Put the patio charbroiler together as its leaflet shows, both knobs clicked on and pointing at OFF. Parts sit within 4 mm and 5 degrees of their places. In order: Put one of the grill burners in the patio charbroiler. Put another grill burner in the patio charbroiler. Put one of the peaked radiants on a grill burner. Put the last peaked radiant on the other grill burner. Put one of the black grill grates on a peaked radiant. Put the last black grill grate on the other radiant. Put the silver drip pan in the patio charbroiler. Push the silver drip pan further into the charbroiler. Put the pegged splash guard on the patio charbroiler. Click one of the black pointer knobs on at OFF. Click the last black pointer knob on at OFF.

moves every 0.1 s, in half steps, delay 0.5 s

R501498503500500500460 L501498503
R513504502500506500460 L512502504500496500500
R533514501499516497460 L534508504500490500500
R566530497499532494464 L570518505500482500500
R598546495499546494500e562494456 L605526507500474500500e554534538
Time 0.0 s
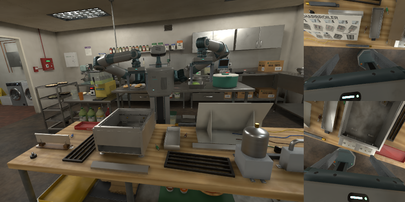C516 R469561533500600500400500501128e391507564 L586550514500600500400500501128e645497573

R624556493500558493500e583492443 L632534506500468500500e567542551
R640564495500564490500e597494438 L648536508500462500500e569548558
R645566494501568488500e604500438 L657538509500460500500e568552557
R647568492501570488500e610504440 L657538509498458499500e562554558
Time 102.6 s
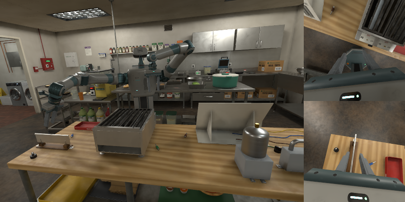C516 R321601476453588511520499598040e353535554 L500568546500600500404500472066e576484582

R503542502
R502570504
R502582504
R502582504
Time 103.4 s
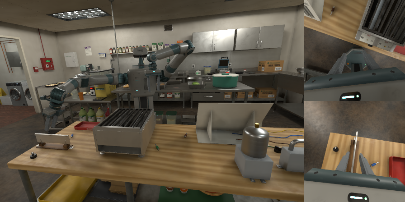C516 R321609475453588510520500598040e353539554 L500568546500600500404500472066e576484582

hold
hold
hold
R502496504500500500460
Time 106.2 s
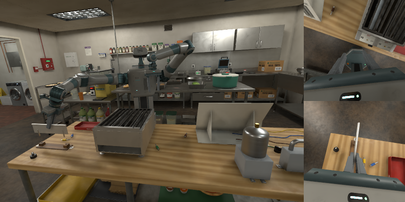C516 R321605475453588509520500598010e352538555 L500568546500600500404500472066e576484582

R500452514e501476503
R498420523499498502500e489456512
R497394529499496502500
R496378534
R495372535500496500500
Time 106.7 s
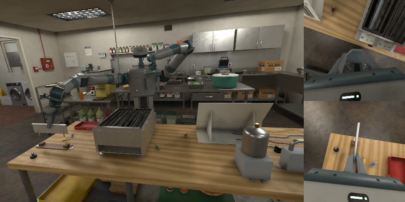C516 R321605475453588509520500598010e352537555 L500568546500600500404500472066e576484582

R497384532502496501500
R498400528502496501500
R498422520
R499442516
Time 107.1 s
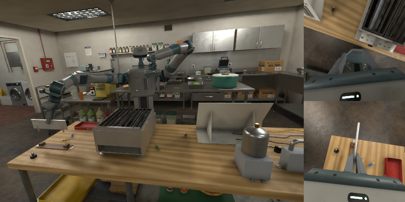C516 R320595478453588509519500598010e349531558 L500568546500600500404500472066e576484582

R500462510
R502478508
hold
hold
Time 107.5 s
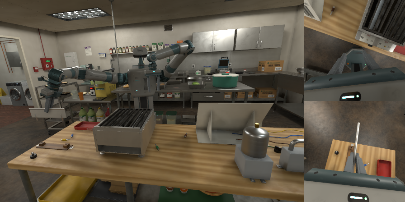C516 R319577483453588508516500599010e346522563 L500568546500600500404500472066e576484582

hold
hold
B502503500
B505510500
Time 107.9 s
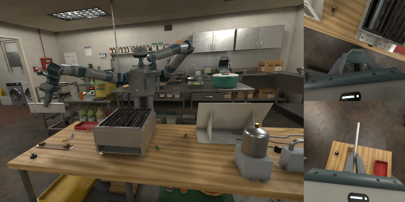C516 R318570484453588508516500599010e346519564 L500568546500600500404500472066e576484582

B508517499
B512524498
B515531498
B518538498
B521543498
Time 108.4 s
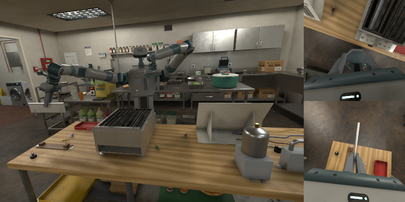C516 R319570484453588508516500599010e346519564 L500568546500600500404500472066e576484582

B524548498
B526552498
B528557497
B530560497
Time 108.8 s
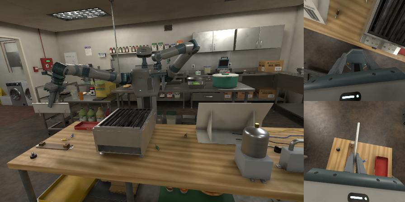C516 R330570480453588508516500599010e355519561 L512568541500600500404500472066e586485578

R505492503 B532563497
B532565497
B533566496
B533566496
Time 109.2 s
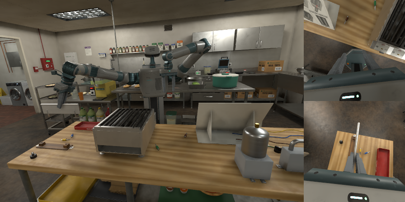C516 R350570473453588508517500599010e375519554 L532568533500600500404500473066e606485569

B533566497
B532565497
B531562497
B529559497
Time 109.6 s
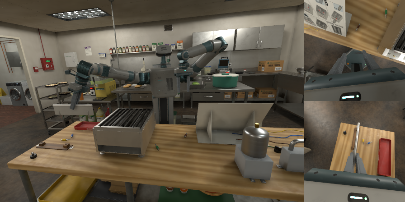C516 R376570463453588509518500598010e402519544 L559568521500600500404500474066e633485557

B527556497
B526552497
B524547498
B521541498
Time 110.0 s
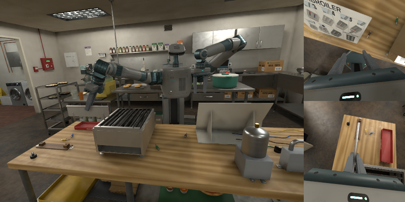C516 R403570453453588509519500598010e429519533 L586568509500600500403500475066e660484544

B517536498
B514529498
B511522499
B508515499
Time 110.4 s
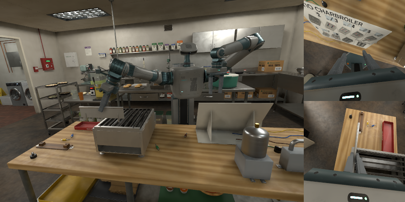C516 R425570444453588510520500598010e453519524 L609568499500600500403500476066e684484532

B504509500
hold
hold
hold
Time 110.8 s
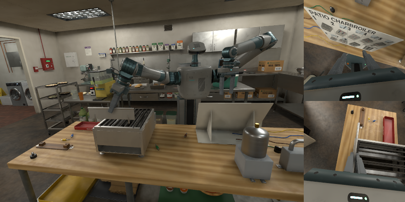C516 R439570438453588510520500598010e468519518 L623568492500600500403500476066e699484525

hold
hold
hold
hold
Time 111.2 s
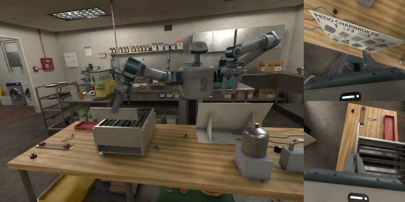C516 R442570437453588510520500598010e473519516 L626568491500600500403500476066e704484523

hold
hold
R508510510
R513526514499500502500
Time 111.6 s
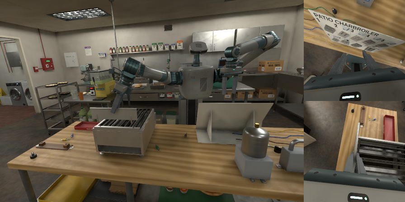C516 R442570437453588510520500598010e473519516 L626568491500600500403500476066e704484523

R513538514
R506540512
R504534508
R504526505
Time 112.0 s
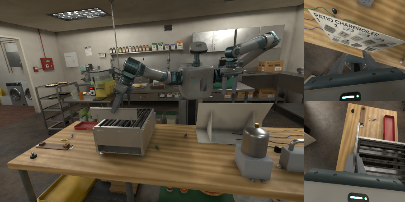C516 R442570437453588510520500598010e473519516 L626568491500600500403500476066e704484523

R504520505
R505518503
hold
R502502504
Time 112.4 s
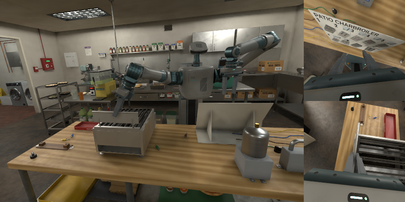C516 R443577439452587510520500598010e470522518 L626568491500600500403500476066e704484523

R502496504
hold
hold
R502496504500500500518 L516498484502498501469
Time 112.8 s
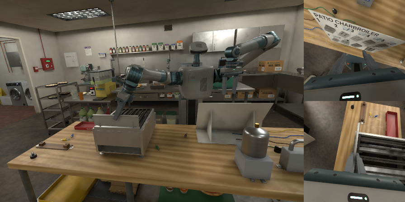C516 R443582439452587509520501598010e469524518 L626568491500600500403500476066e704484523

R502494504 L532498464503494502500
R503476502 L554496433507490505500
R507454505 L573496409509488504500e530542484
R516426516500498493500 L586496390511486505500e526546479
R532412534499494484500 L593496380511484505500e517548475
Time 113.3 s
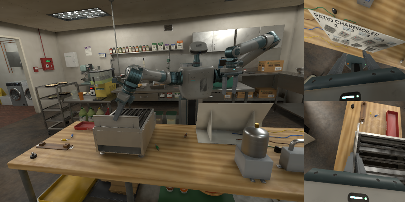C516 R443582439453588509520501598010e468524518 L626568491500600500403500476066e704484523

R555428565499486470500 L597496375511484505500e507552469
R578458591498482457500 L598496376511482505500e493552461
R592484605498478450500 L598500373510482502500
R597496606498478447500 L595514376510484502500
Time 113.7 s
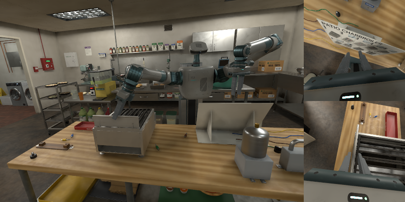C516 R444578439453588509520501598028e469523518 L634568480498600504404499471035e708489521

R589498596499478453500 L584550390509486501500
R577498582497482459500 L570590410506488502500
R560496564498486467500 L556624429504490501500e478586451
R545498548500490476500 L547642443504492501500e480592455
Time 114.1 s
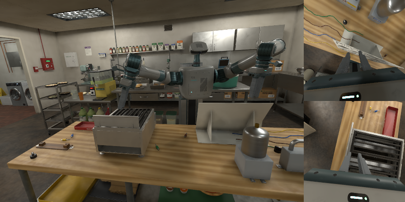C516 R453568449467594505513499599028e463519527 L650567459493599511407498462035e710497517

R528498529500494486500 L539646451e479594456
R516498516 L534646458503496499500e476594461
L526632467500496500500
L519612479500496500500
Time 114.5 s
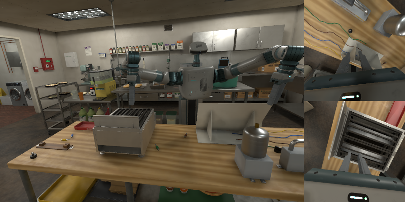C516 R466568463491600500501500600028e451523541 L663576441491598516411499455035e706508509

L511586488
L505562496
L503536499
hold
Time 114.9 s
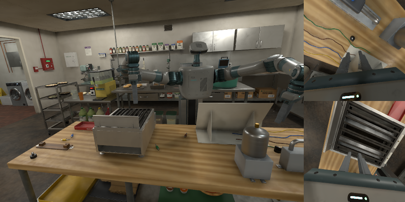C516 R470568468499600500497500600028e448526546 L669599433490598519412500452035e704522502

hold
hold
hold
hold
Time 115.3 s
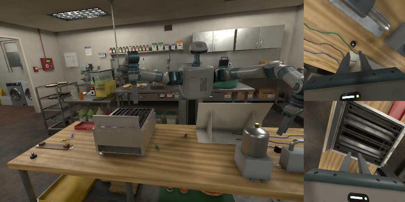C516 R470568468499600500497500600028e448526547 L671614431489598519413500451035e702532499

hold
R502500501
hold
hold
R502498501
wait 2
L503520502500498500500
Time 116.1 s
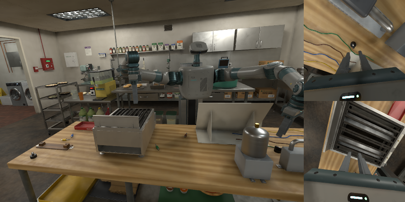C516 R470568468499600500497500600028e448526546 L671615431489598519413500450035e702533499

L505544503500496500500
L507570505
L505584503
L503582502
L502574504
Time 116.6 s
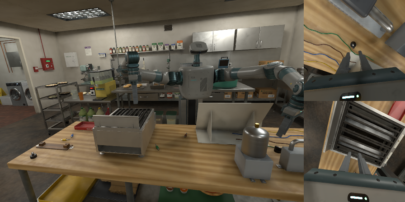C516 R470568468499600500497500600028e448526546 L671615431489598519413500450035e702533499

L501558503
L501542503
L501526503
hold
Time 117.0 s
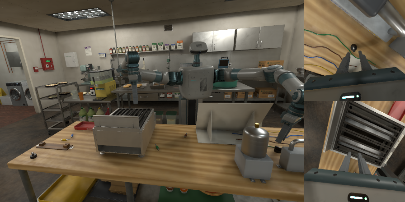C516 R470568468499600500497500600028e448526546 L672626431489598519414500449035e703539498

hold
hold
L502498504500498500465
hold
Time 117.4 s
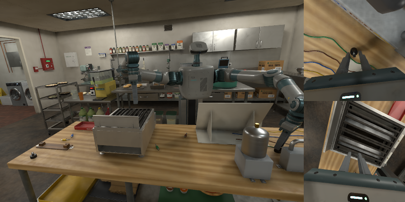C516 R470568468499600500497500600028e448526546 L672636431489598519414500449035e702545497

hold
hold
L503494502
L503476502e491488496
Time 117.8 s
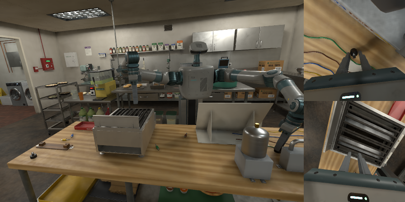C516 R470568468499600500497500600028e448526546 L672637431489598519414500449035e702546497

L502452501e492476497
L501424503e498456503
L501406503
L502412504
L502430504
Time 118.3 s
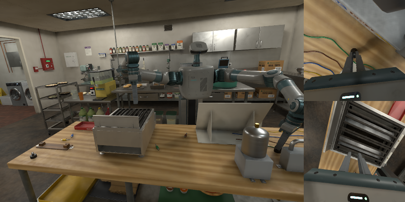C516 R470568468499600500497500600028e448526546 L672637431489598519414500448011e702546497

L501456503
hold
hold
hold
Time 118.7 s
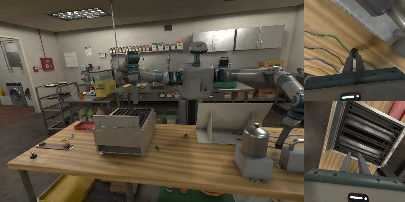C516 R470568468499600500497500600028e448526546 L672627431489598518414500448011e703540498

hold
hold
hold
L504498505
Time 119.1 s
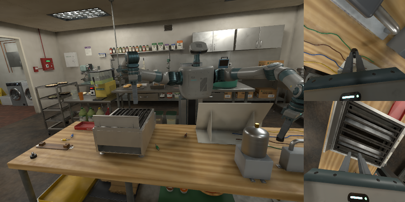C516 R470568468499600500497500600028e448526546 L672618431489598519414500448011e703535499

hold
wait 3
L498474506500504500500
L495446514499508502500
L490404522499514502500
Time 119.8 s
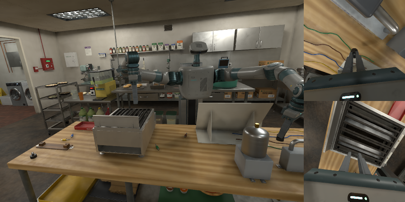C516 R470568468499600500497500600028e448526546 L672618431489598519414500448011e703535499

L486374531499518502500e501428516
L480350535498520499500
L478338538498522499500
L477332540498524499500
L478334543500526500500
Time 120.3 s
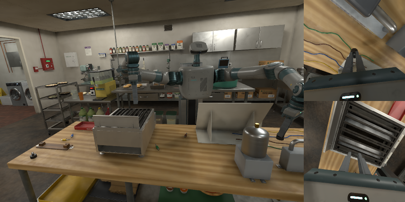C516 R470568468499600500497500600028e448526546 L671615431489598519414500450011e704533500

L470348554500534500500e480422525
L459372569500542500500e483426527
L447414590501556498500
L436452606501566498500
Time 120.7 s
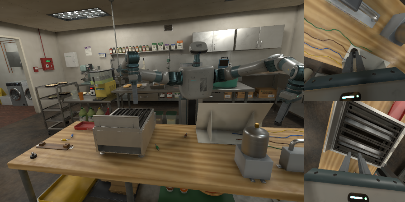C516 R470568468499600500497500600028e448526546 L668593436491598518409499459011e705519504

L432482616503572499500
L433494614504572501500e504480512
L438500603504566501500e495484507
L447502590504556501500e492488502
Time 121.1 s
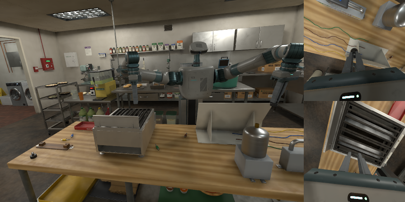C516 R470568468499600500497500600028e448526546 L663568444495598518403499476011e704506509

L459504569504544501500e490494498
L470506550504532501500
L484504530
hold
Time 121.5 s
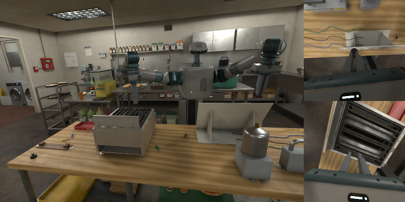C516 R470568468500600500497500600028e448526546 L652562461503598519401501514011e706499513

hold
hold
hold
B499499500
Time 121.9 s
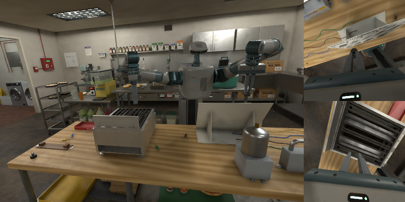C516 R470568468500600500497500600028e448526546 L644563473509598519409500541011e705497514

B498495501
B496490502
B493484503
B491478504
B489472506
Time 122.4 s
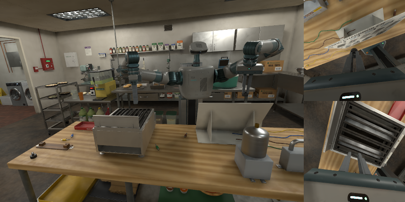C516 R470568468499600500497500600028e448526546 L643563475509598520410500544011e705497514

B486468507
B484463507
B482458508
B481454509
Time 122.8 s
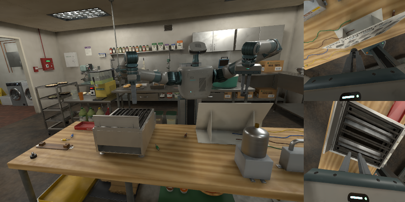C516 R467568468499600500497500600028e445526547 L641563476509598520410499543011e701497516

B479450510
B478446511
B476442512
B475439512
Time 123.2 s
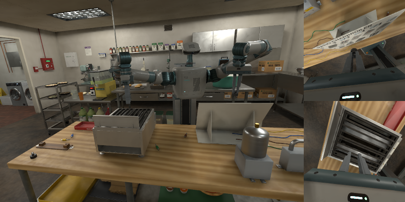C516 R456568471499600500495500600028e432526549 L630563482509598520409500542011e690497523

B473436513
B472434513
B472432513
B472431513
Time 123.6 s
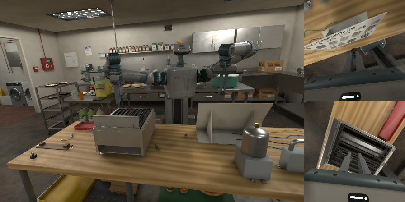C516 R439568474499600500492500600028e413526552 L612563491508598520408500539011e671497533

B471430514
B471430514
B471430514
B471430514
